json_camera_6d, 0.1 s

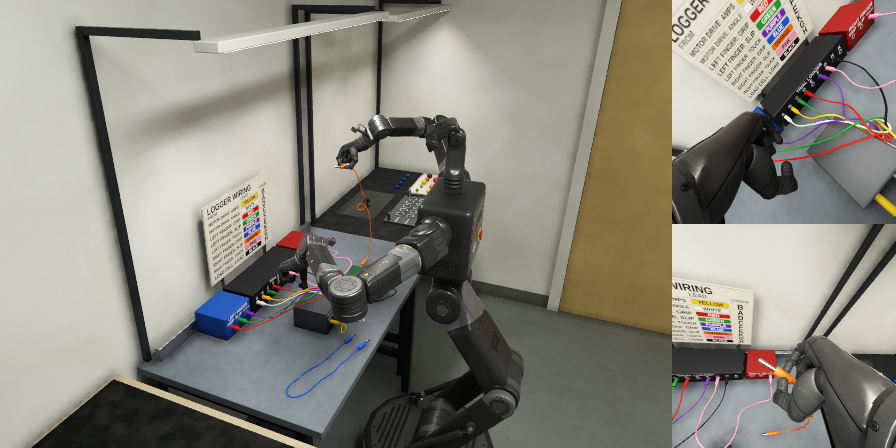R 31 -211 2059, -27 94 20, -64 -34 69, 1, tips 19 36 105, 18 58 107, 6 46 62, -10 44 56, -22 42 51. L -135 210 1781, 1 90 43, 73 29 -62, 17, tips 16 -25 106, 17 -69 107, 6 -44 75, -10 -40 66, -22 -39 60. Base. Camera 1947, -1 -90 -43
{"right": {"position": [0.031, -0.211, 2.059], "rotation": [-0.719, -0.059, -0.692, -0.639, -0.336, 0.692], "gripper": 0.001, "thumb": [0.019, 0.036, 0.105], "index": [0.018, 0.058, 0.107], "middle": [0.006, 0.046, 0.062], "ring": [-0.010, 0.044, 0.056], "little": [-0.022, 0.042, 0.051]}, "left": {"position": [-0.135, 0.210, 1.781], "rotation": [0.681, -0.315, 0.661, 0.733, 0.286, -0.618], "gripper": 0.017, "thumb": [0.016, -0.025, 0.106], "index": [0.017, -0.069, 0.107], "middle": [0.006, -0.044, 0.075], "ring": [-0.010, -0.040, 0.066], "little": [-0.022, -0.039, 0.060]}, "base": [0.000, 0.000, 0.000]}

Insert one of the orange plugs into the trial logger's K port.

{"right": {"position": [0.000, -0.158, 2.064], "rotation": [-0.783, -0.050, -0.620, -0.568, -0.350, 0.745], "gripper": 0.000, "thumb": [0.019, 0.052, 0.097], "index": [0.022, 0.041, 0.094], "middle": [0.006, 0.046, 0.062], "ring": [-0.010, 0.044, 0.055], "little": [-0.022, 0.042, 0.051]}, "left": {"position": [-0.136, 0.211, 1.781], "rotation": [0.681, -0.317, 0.660, 0.732, 0.286, -0.618], "gripper": 0.017, "thumb": [0.017, -0.025, 0.106], "index": [0.017, -0.068, 0.107], "middle": [0.006, -0.043, 0.074], "ring": [-0.010, -0.040, 0.066], "little": [-0.021, -0.039, 0.060]}, "base": [0.000, 0.000, 0.000]}
